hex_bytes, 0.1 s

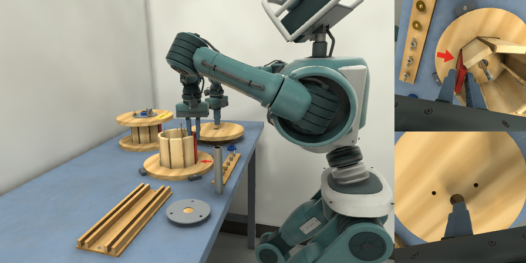R 79 344 1332, 0 100 0, 73 0 69, 0. L -26 306 1008, 1 100 0, -99 1 15, 18. Base. Camera 424, -1 28 96, 100 5 0

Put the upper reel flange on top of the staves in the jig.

80C7F38268008007F2FFF8007FF7BA800800800D61800800800
